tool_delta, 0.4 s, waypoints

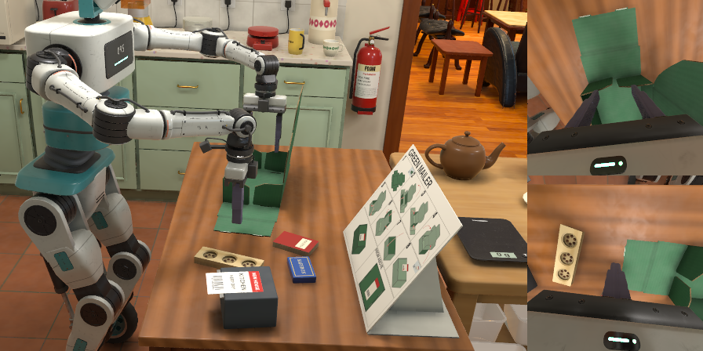R -31 755 1396, 0 100 0, 14 0 99, 0. L 33 725 1820, 0 99 -11, 99 -2 -15, 76. Base. Camera 1614, 2 41 91, 100 -5 0

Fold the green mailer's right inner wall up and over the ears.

R496502503500500500501 L504501515502500500502
